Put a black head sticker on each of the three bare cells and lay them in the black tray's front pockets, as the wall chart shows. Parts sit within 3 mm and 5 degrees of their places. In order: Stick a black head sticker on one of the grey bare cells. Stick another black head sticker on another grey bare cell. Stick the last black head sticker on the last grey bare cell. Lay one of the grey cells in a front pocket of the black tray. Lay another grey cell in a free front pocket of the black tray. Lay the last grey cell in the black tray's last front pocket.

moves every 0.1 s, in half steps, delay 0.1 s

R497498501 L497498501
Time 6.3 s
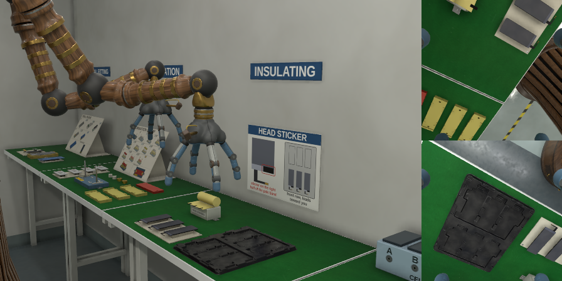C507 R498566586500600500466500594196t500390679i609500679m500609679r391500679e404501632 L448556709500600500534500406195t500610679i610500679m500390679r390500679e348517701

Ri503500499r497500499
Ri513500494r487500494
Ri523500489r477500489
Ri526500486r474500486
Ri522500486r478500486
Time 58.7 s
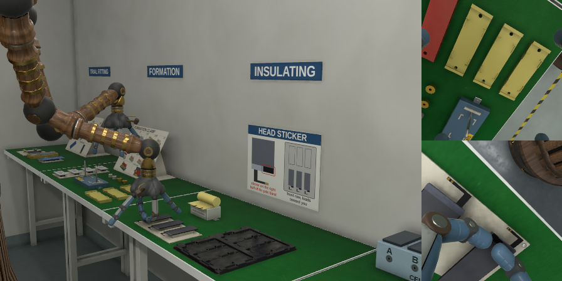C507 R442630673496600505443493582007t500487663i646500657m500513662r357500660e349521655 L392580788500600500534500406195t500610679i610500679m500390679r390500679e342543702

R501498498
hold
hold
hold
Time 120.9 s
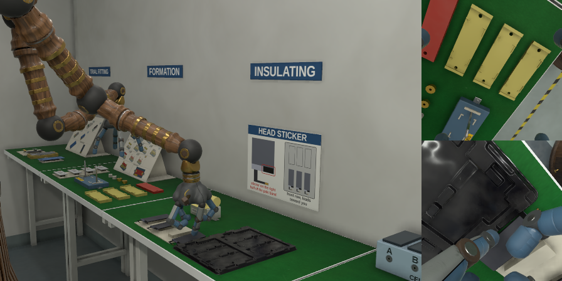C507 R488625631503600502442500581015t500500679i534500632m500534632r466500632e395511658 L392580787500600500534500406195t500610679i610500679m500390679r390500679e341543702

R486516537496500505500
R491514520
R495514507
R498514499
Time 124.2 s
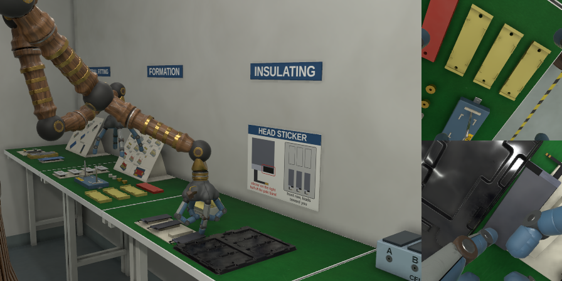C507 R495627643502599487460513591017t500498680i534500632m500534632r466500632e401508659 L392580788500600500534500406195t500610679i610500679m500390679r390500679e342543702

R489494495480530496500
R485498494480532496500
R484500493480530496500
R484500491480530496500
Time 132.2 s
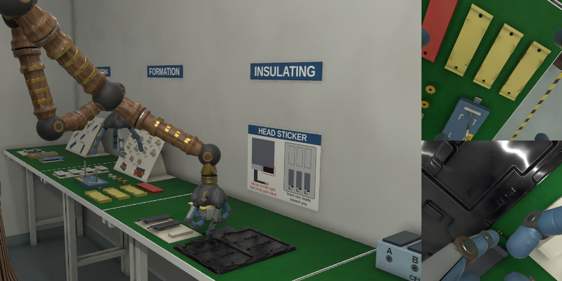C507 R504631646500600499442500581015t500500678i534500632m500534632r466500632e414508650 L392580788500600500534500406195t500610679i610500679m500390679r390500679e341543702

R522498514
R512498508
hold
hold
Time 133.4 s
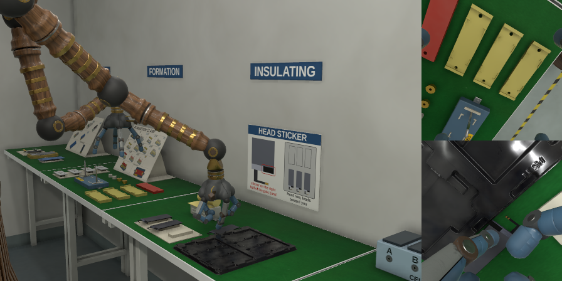C507 R513626653507600505442500581015t500500678i534500632m500534632r466500632e419504650 L392580788500600500534500406195t500610679i610500679m500390679r390500679e341543702

R566500543512500483500
R561502540511500485500
R542506528509500489500
R520510513508500492500
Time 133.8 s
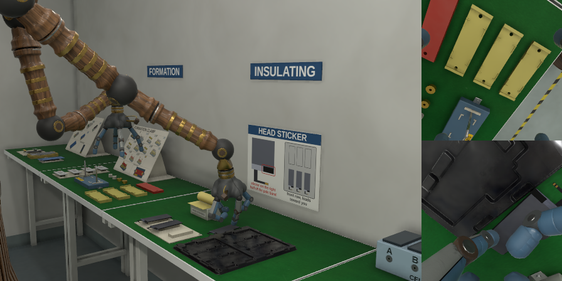C507 R528626663517598512442500581015t500500678i534500632m500534632r466500632e428502641 L393580787500600500534500406195t500610679i610500679m500390679r390500679e341543702

R505508504
hold
hold
hold
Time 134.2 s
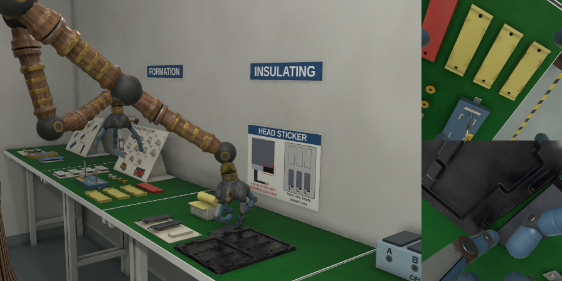C507 R530628664519597514441500581015t500500678i534500632m500534632r466500632e430502639 L392580787500600500534500406195t500610679i610500679m500390679r390500679e341543702

hold
hold
R495494496
hold
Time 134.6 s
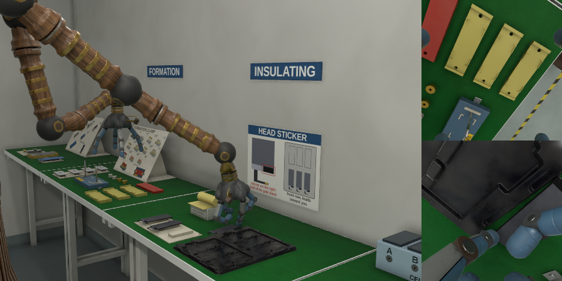C507 R530628664519597514442499581015t500500678i534500632m500534632r466500632e429502640 L392580787500600500534500406195t500610679i610500679m500390679r390500679e341543702

hold
hold
R495506496
R495512498
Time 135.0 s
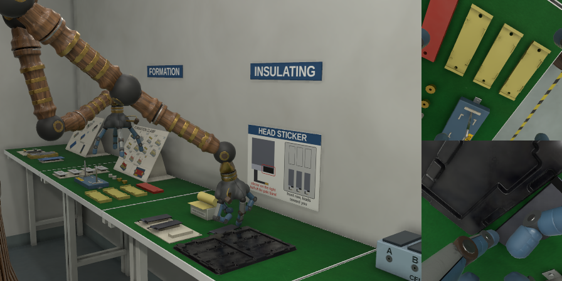C507 R529629664519597514441500581015t500500678i534500632m500534632r466500632e429503639 L392580788500600500534500406195t500610679i610500679m500390679r390500679e341543702

R491510500
R490502509
R485500513
R483498514
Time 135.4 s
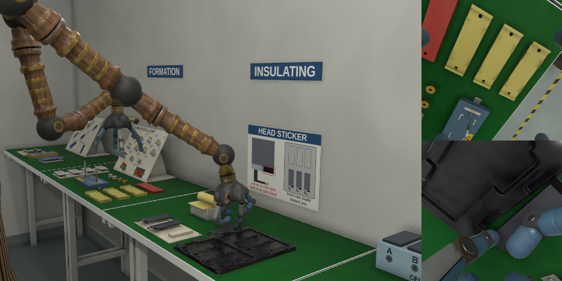C507 R528631666519597514441500581015t500500678i534500632m500534632r466500632e429503638 L392580787500600500534500406195t500610679i610500679m500390679r390500679e341543702

R483496514
R486496511e499494508
R489498504
R494496499
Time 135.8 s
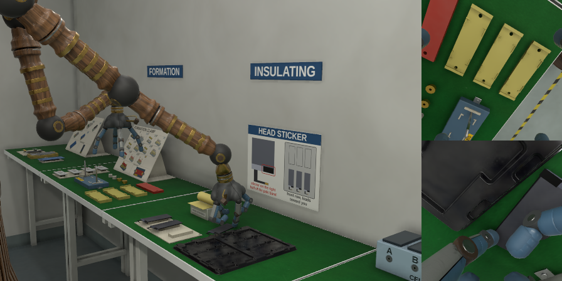C507 R526630669519597515442500581015t500499679i534500632m500534632r466500632e427503642 L392580788500600500534500406195t500610679i610500679m500390679r390500679e341543702

R495492487497500503500
R492490473496500505500
R482490461494500508500
R469494456493500510500
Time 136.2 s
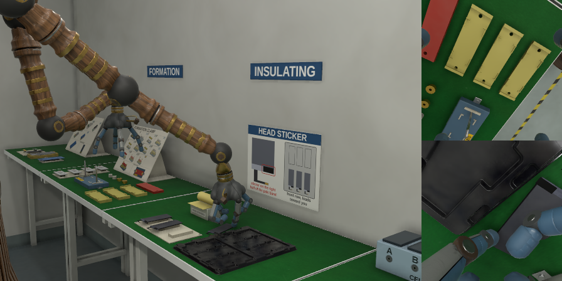C507 R524629664516598512441500581015t500500679i534500632m500534632r466500632e426503644 L392580787500600500534500406195t500610679i610500679m500390679r390500679e341543702

R467494457493500510500
R472496464494500508500
R484498477495500507500
hold
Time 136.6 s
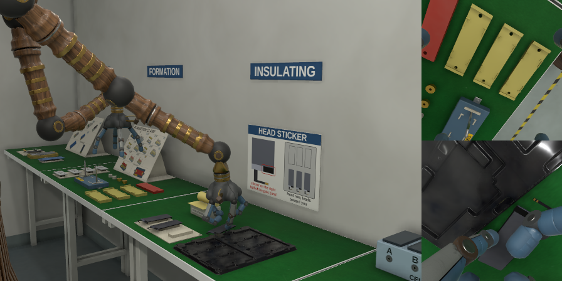C507 R519629657510599508442500581015t500500679i534500632m500534632r466500632e422504646 L392580788500600500534500406195t500610679i610500679m500390679r390500679e341543702

hold
hold
R502500501
R504504506
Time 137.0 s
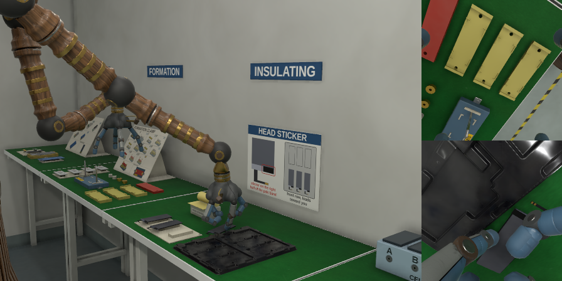C507 R519630658510599507441500581015t500500679i534500632m500534632r466500632e423504645 L392580788500600500534500406195t500610679i610500679m500390679r390500679e342543702

R499504508
R491502509
R489498510
R486496511
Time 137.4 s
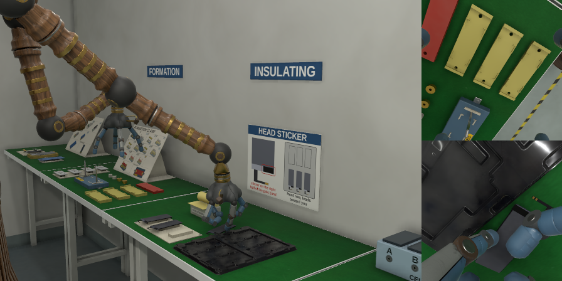C507 R518630660510599507442500581015t500500679i534500632m500534632r466500632e423504644 L392580787500600500534500406195t500610679i610500679m500390679r390500679e342543702

R486498511
R487498510
R487498510
R488498508
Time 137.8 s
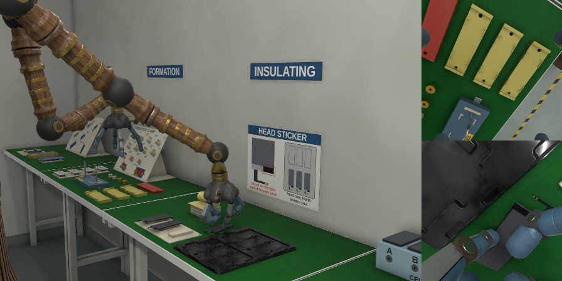C507 R516630663510599507441500581015t500500679i534500632m500534632r466500632e421505647 L392580788500600500534500406195t500610679i610500679m500390679r390500679e342543702

R492498503
hold
R497490497499494502500e512490497
R499482493498490504500
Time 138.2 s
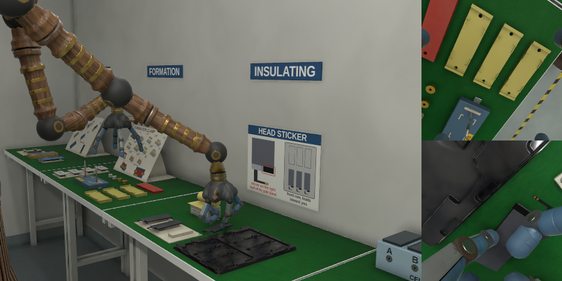C507 R515630663509599507440500580015t500500679i534500632m500534632r466500632e420504648 L392580787500600500534500406195t500610679i610500679m500390679r390500679e342543702

R493472495496484505500
R488468497493478506500
R477472503492476508500
R469482501491478509500
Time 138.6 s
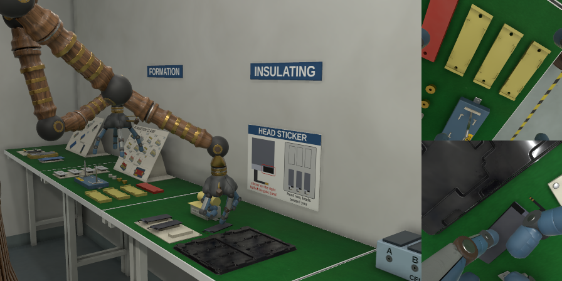C507 R513624663504600504429500570015t500500679i534500632m500534632r466500632e419503651 L392580788500600500534500406195t500610679i610500679m500390679r390500679e341543702

R469490501494482508500
R478494499496488505500
R487496499
hold
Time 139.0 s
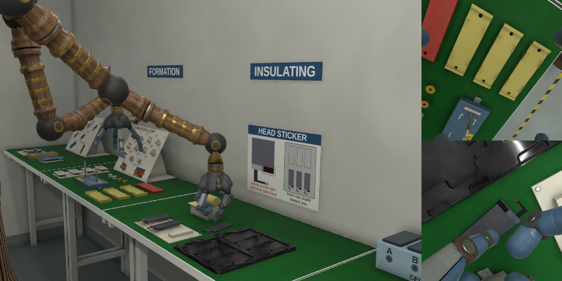C507 R508623664500600500422500563015t500500679i534500632m500534632r466500632e416503653 L392580788500600500534500406195t500610679i610500679m500390679r390500679e341543702

hold
hold
hold
Rt500500501i500500501r500500501
Rt500484506i508500516m500504513r492500516
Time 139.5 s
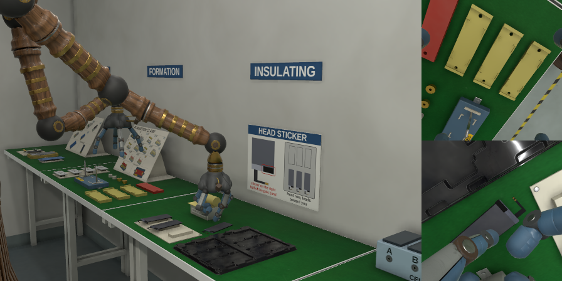C507 R508623664500600500423500563015t500500679i534500632m500534632r466500632e416503653 L392580788500600500534500406195t500610679i610500679m500390679r390500679e341543702

Rt500449512i540500540m500524537r460500541
Rt500420508i583500538m500556546r417500538
Rt500412495i597500512m500569532r403500512
Ri575500487r426500487
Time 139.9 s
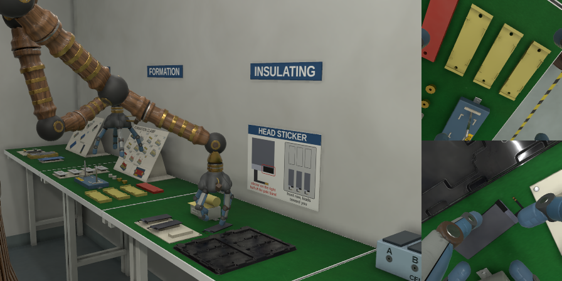C507 R508623664500600500423500563113t500438691i589500677m500570676r411500677e416503653 L392580788500600500534500406195t500610679i610500679m500390679r390500679e341543702

Ri537500482r463500482
Rt500488495m500508498
Rt500493497i505500496r495500496
R498500499t500503498m500499499
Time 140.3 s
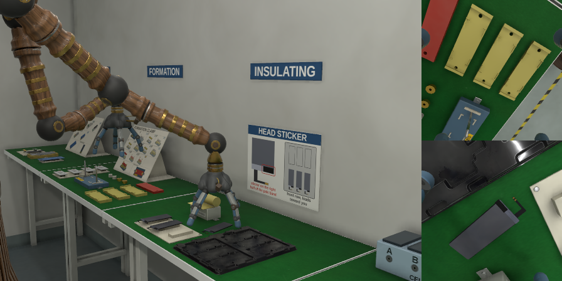C507 R508623664500600500423500563196t500393680i644500659m500608679r356500659e416503653 L392580788500600500534500406195t500610679i610500679m500390679r390500679e341543702

R496504500499502502500t500512499m500492500
R494508499499504502500t500514500m500488500r499500499
R496506500t500510500m500488500
Rt500506500m500489500
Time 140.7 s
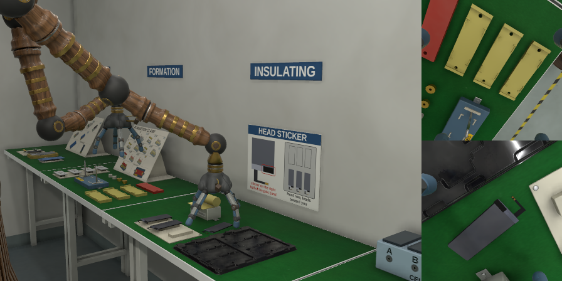C507 R507625664499600500424500565176t500404679i646500657m500599679r355500658e417503652 L392580788500600500534500406195t500610679i610500679m500390679r390500679e341543702

Rt500504500m500488500
Rt500504500m500488500
Rt500506500m500488500
R497500497t500507500m500488500
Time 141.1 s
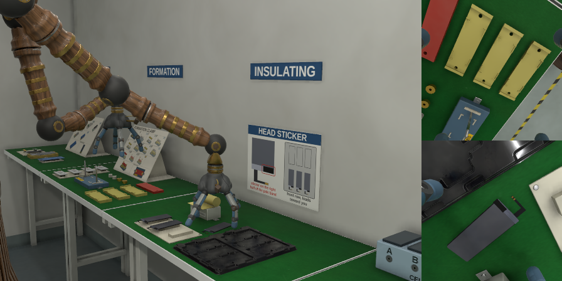C507 R507625664499600500424500565155t500410679i646500657m500585679r354500657e417503652 L392580788500600500534500406195t500610679i610500679m500390679r390500679e341543702

R497510497t500508500m500488500
R497522497t500508500m500488500
R500528496t500508500m500488500
R499524497t500508500m500488500
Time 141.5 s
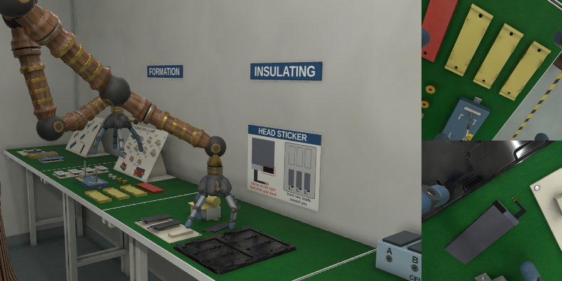C507 R507628664499600499424500565132t500420679i646500657m500571679r354500657e419504649 L392580788500600500534500406195t500610679i610500679m500390679r390500679e341543702

R495518498t500508500m500488500
Rt500509501m500488500
Rt500513501m500488500
Rt500513501m500488500
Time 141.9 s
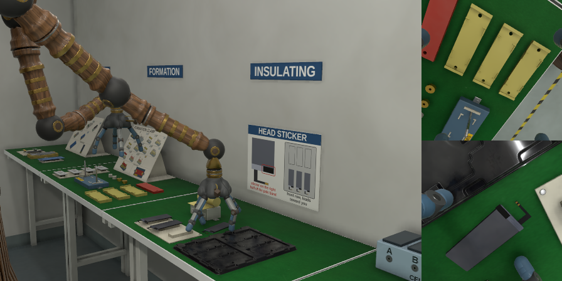C507 R508629664503600497424504565114t500424678i646500657m500557679r354500657e418505648 L392580787500600500534500406195t500610679i610500679m500390679r390500679e342543702

Rt500513500m500488496
Rt500512500m500488491
Rt500512500m500489489
Rt500512500m500494493
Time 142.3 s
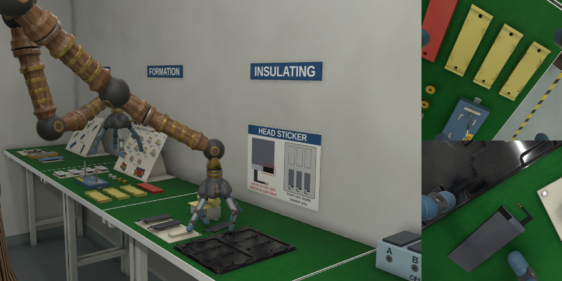C507 R509629664503600497424505565094t500427679i646500657m500541673r354500657e418505649 L392580787500600500534500406195t500610679i610500679m500390679r390500679e342543702

Rt500512500m500495493
Rt500512500m500497495
Rt500512500
Rt500512500
Rt500512500
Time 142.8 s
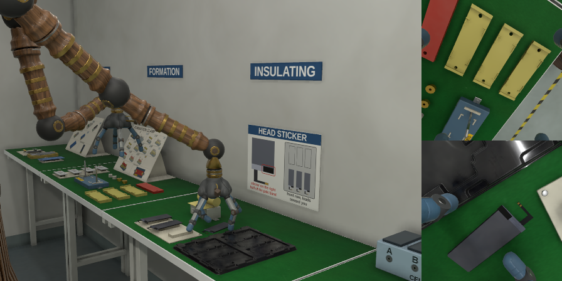C507 R509629664503600497424505565083t500432679i646500657m500534664r354500657e418505649 L392580787500600500534500406195t500610679i610500679m500390679r390500679e342543702

Rt500512500
Rt500512500
Rt500512500
Rt500512500
Rt500512500
Rt500513500
Rt500513500
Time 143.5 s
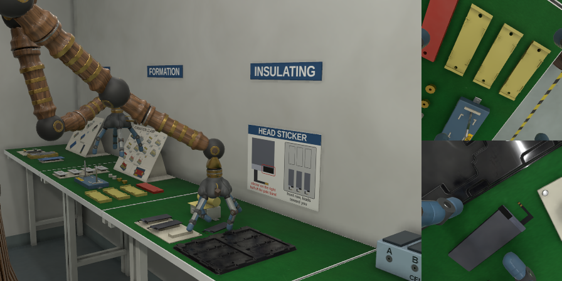C507 R509629664504600497424505565076t500439680i646500657m500534664r354500657e418505649 L392580787500600500534500406195t500610679i610500679m500390679r390500679e342543702

Rt500514499
Rt500514499
Rt500514497
Rt500512493
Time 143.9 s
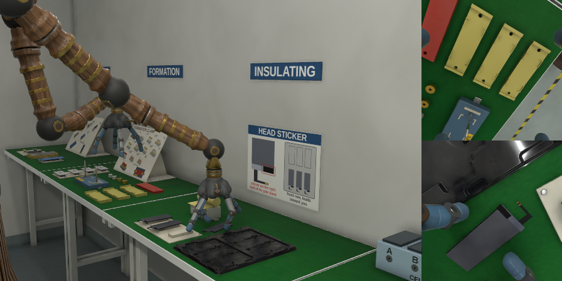C507 R507631665501600498424502564062t500453679i646500657m500534664r354500657e419506648 L392580788500600500534500406195t500610679i610500679m500390679r390500679e342543702

Rt500511489
Rt500510489m500499500
Rt500509497i497500503m500491495r503500503
R496494498t500499500i499500500m500499500r500499500
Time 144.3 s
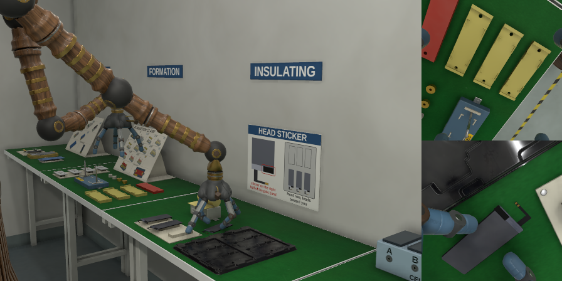C507 R507631664500600499424500565048t500465667i646500658m500533663r354500658e420505647 L392580787500600500534500406195t500610679i610500679m500390679r390500679e341543702

R496482498t500500497m500502501r499500500e505490509
R499472497t500499496
R499474497i505500496
R497482497t500501499i505500496m500501500
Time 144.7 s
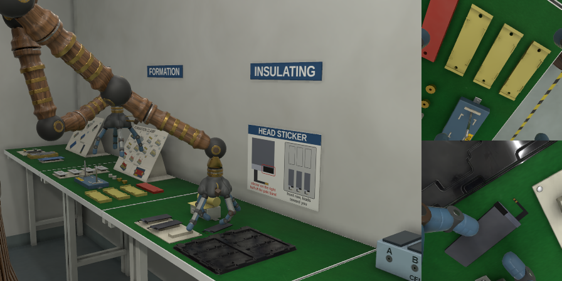C507 R507627664500600500424500565049t500465665i641500662m500534664r354500657e418504651 L392580788500600500534500406195t500610679i610500679m500390679r390500679e341543702

Rt500501499
Ri503500497
hold
hold
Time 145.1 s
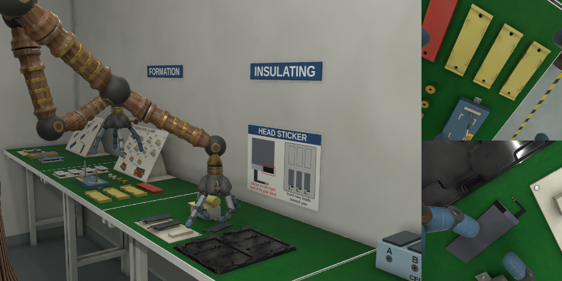C507 R507626664499600500424500565049t500466664i646500658m500534663r354500657e418503651 L392580787500600500534500406195t500610679i610500679m500390679r390500679e341543702

hold
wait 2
R497512497500502500500
R497528497
R497534497500502500500
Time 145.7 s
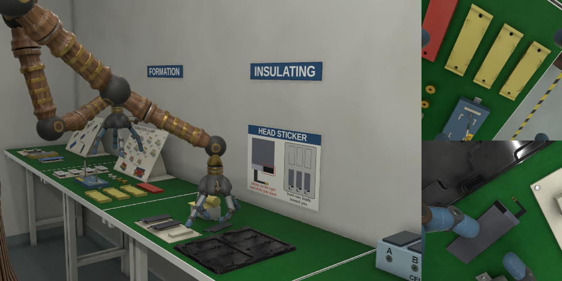C507 R507628664499600499424500565049t500466664i646500657m500534663r354500657e420504648 L392580788500600500534500406195t500610679i610500679m500390679r390500679e341543702

R497532497
R496524498
R496516498
hold
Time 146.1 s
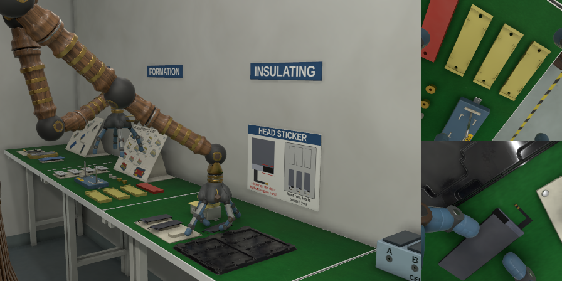C507 R507635665499600499425500566049t500466664i646500657m500534663r354500657e424505642 L393580787500600500534500406195t500610679i610500679m500390679r390500679e341543702

hold
hold
hold
Rt500504500m500495500
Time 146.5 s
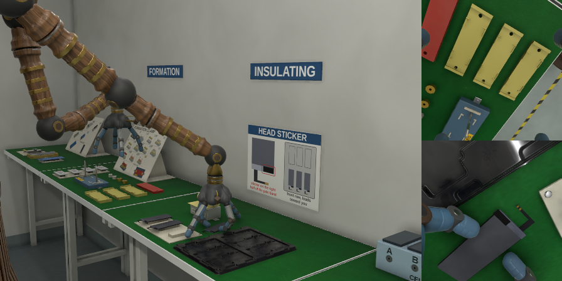C507 R507635665499600499425500566048t500467663i646500657m500534663r354500657e424505642 L392580788500600500534500406195t500610679i610500679m500390679r390500679e341543702

Rt500509500
Rt500503500
Rt500496500m500499499
Rt500497499i497500502m500495497r503500503
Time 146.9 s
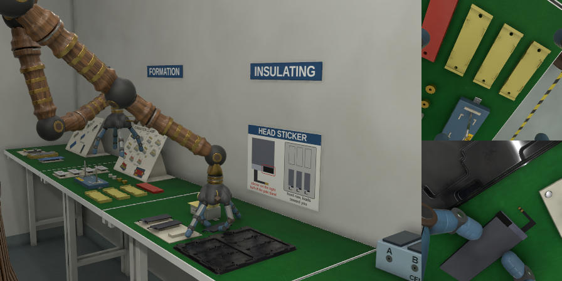C507 R507635665499600499425500566042t500469663i646500657m500531663r354500657e424505642 L392580787500600500534500406195t500610679i610500679m500390679r390500679e341543702

Rt500500498i493500506m500494496r507500506
Ri492500506r507500506
Ri492500506m500496498r508500506
Ri492500506r508500506
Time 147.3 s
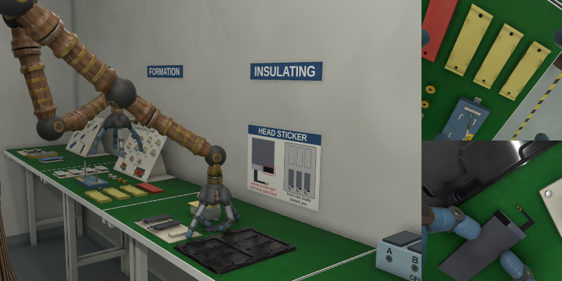C507 R507635665499600499425500566041t500468662i640500662m500529662r360500662e424505642 L392580788500600500534500406195t500610679i610500679m500390679r390500679e341543702

Ri492500506r508500506
Ri492500506r508500506
R495496496500502500500t500503498m500495498r508500506
R495492496i492500505
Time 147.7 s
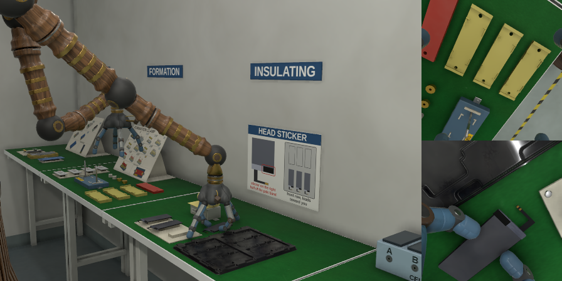C507 R507635664499600499425500566041t500468662i637500665m500529662r363500665e424505643 L392580787500600500534500406195t500610679i610500679m500390679r390500679e341543702

R497488497i492500505r508500506
R496482498i492500505r508500505
R496478498i492501505r507500505
R496478498i492501505
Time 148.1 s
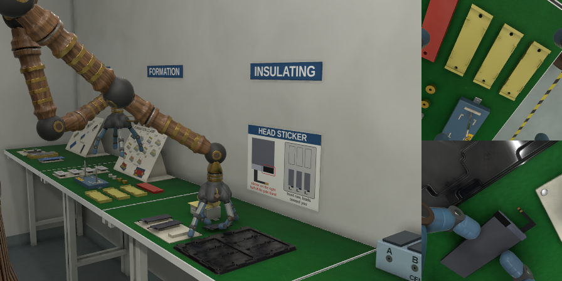C507 R507632664499600499425500566041t500468662i628500670m500529662r372500671e421505646 L392580788500600500534500406195t500610679i610500679m500390679r390500679e341543702

R496482498i491500505r504500502
Ri492500504r499500499
Ri492500504
Rr502500501
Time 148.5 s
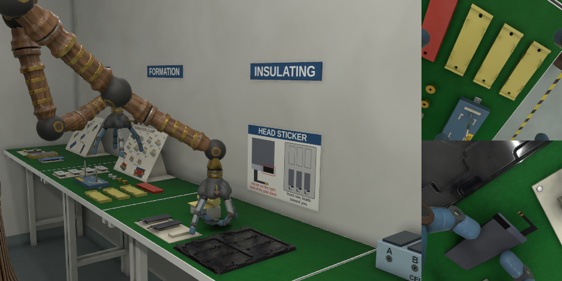C507 R507630665499600499425500566041t500468662i618500675m500529662r373500672e420505648 L392580788500600500534500406195t500610679i610500679m500390679r390500679e341543702

hold
hold
Rt500504498i501500500m500493496
Rt500507496i502500499m500489493
R497496497t500508496i501500500m500488493r501500500
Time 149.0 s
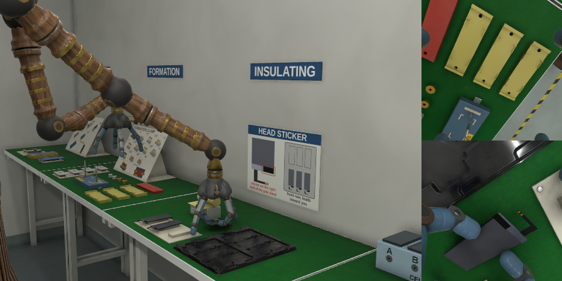C507 R507630665499600499425500566041t500468662i617500677m500529662r377500674e420505648 L392580788500600500534500406195t500610679i610500679m500390679r390500679e341543702

R497492497
R497488497i499500500r502500501e507492503
R499484497t500508495r504500502e506490507
R499482497i499500500e504492506
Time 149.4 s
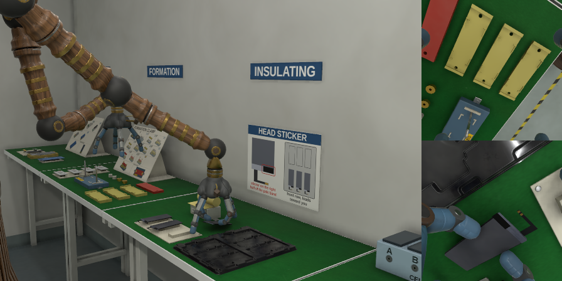C507 R507628665499600499425500566041t500468663i616500677m500529662r379500675e419504650 L392580788500600500534500406195t500610679i610500679m500390679r390500679e341543702

hold
hold
hold
hold
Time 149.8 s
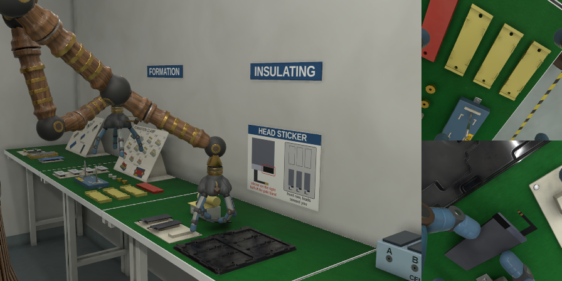C507 R507627665499600499425500566041t500468663i616500677m500529662r382500676e418503651 L392580788500600500534500406195t500610679i610500679m500390679r390500679e341543702

hold
R497480497
R499466493503502499500
R500462480503504497500
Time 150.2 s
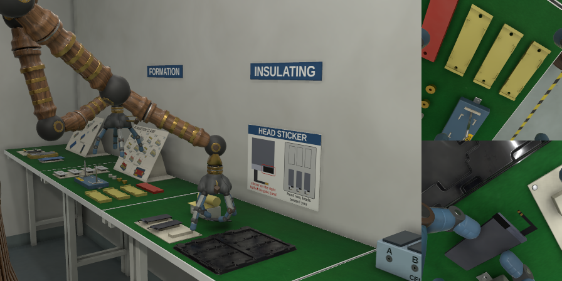C507 R507623664500600500426500567041t500468663i616500677m500529662r382500676e416503654 L392580787500600500534500406195t500610679i610500679m500390679r390500679e341543702

R499468458501506498500
R502482435501506498500
R507494416503506497500e505506489
R506500407503506497500e511508485
